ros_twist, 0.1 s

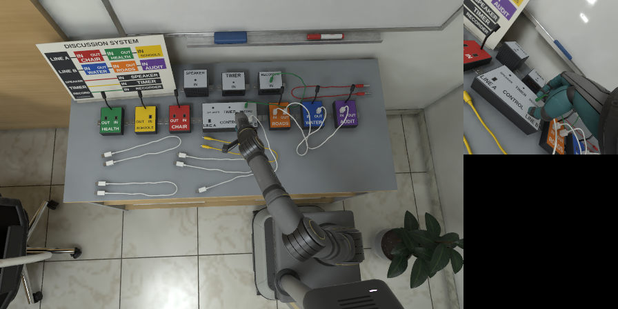R 494 310 147, 18 7 -98, 98 5 18, 15, tips 13 20 104, 13 58 105, 5 37 62. Base. Camera 113 365 1280, 23 -2 -97, -4 -100 2

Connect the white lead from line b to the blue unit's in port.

twist: {linear: {x: -0.158, y: 0.081, z: -0.028}, angular: {x: 0.86, y: -0.16, z: 0.31}}
gripper: {position: 0.015}
thumb: {thumb_x: 0.000, thumb_y: 0.000, thumb_z: 0.000}
index: {index_x: 0.000, index_y: 0.000, index_z: 0.000}
middle: {middle_x: 0.000, middle_y: 0.000, middle_z: 0.000}
cmd_vel: {linear: {x: 0.000, y: 0.000}, angular: {z: 0.00}}
